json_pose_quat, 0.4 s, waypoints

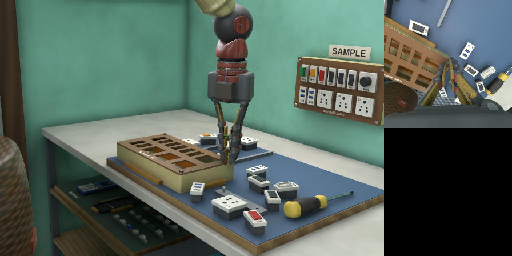R 613 71 84, 1 0 -100, 82 -57 1, 8. Camera 304 -818 380, 24 94 -25, 97 -24 2
{"arm": {"position": [0.613, 0.071, 0.084], "rotation": [0.002, 0.886, 0.463, 0.004], "gripper": 0.008}}

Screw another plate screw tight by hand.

{"arm": {"position": [0.611, 0.074, 0.083], "rotation": [0.002, 0.980, 0.197, 0.005], "gripper": 0.015}}
